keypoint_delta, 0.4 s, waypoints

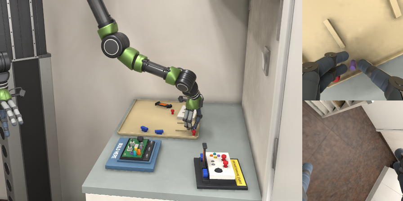R -492 531 1269, 37 82 -45, 52 -58 -63, 126, tips 0 -75 146, 12 74 147, -12 74 147. L 189 674 1625, -3 100 -3, 70 5 72, 14, tips 0 16 146, 12 -15 147, -12 -15 147. Base. Camera 1534, 0 32 95, 100 0 0

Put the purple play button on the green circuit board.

Ri500500500m500500500 L499500500492500492508501508t500494500i500505500m500506500
